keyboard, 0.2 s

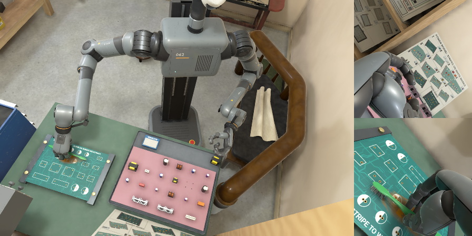R -426 1108 411, -11 99 0, -12 -1 -99, 7, tips 17 35 123, 25 59 125, 6 57 124, -13 54 121. L 239 987 411, -93 -1 -36, -35 -21 91, 12, tips 17 -27 107, 26 -66 109, 6 -44 75, -13 -40 67. Base. Camera 1164, 7 87 49, 100 -8 0

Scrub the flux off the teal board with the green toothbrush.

R> a21 f3 w6 j2 x7
